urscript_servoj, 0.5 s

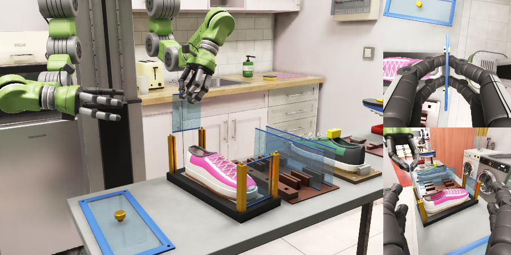R joints 26 -1 40 63 124 -121 52, 559 -160 272, 34 93 -15, 94 -35 0, 126, tips 19 -74 147, 18 74 147, -18 74 147, -18 -74 147. L joints 1 -15 76 59 94 -148 82, 502 76 256, 7 -51 -86, -99 -13 0, 0, tips 18 6 146, 18 -7 145, -18 -7 146, -18 6 146. Torso joints 826. Base. Camera 1422 -411 448, -85 46 -27, 48 88 -2
servoj([0.4621, -0.0177, 0.6967, 1.0966, 2.1633, -2.1090, 0.9036]) # right
rq_move(0) # right
set_thumb([0.019, -0.074, 0.147]) # right
set_index([0.018, 0.074, 0.147]) # right
set_middle([-0.018, 0.074, 0.147]) # right
set_ring([-0.018, -0.074, 0.147]) # right
servoj([0.0181, -0.2571, 1.3220, 1.0379, 1.6339, -2.5797, 1.4229]) # left
rq_move(255) # left
set_thumb([0.018, 0.006, 0.146]) # left
set_index([0.018, -0.007, 0.145]) # left
set_middle([-0.018, -0.007, 0.146]) # left
set_ring([-0.018, 0.006, 0.146]) # left
set_torso([0.826])
set_base([0.000, 0.000, 0.0000])

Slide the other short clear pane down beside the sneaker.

servoj([0.0180, -0.2551, 1.2727, 1.0647, 1.5976, -2.5398, 1.3789]) # left
set_thumb([0.018, -0.023, 0.126]) # left
set_index([0.019, 0.034, 0.112]) # left
set_middle([-0.017, 0.032, 0.117]) # left
set_ring([-0.017, -0.031, 0.119]) # left
set_base([0.000, 0.000, 0.0002])
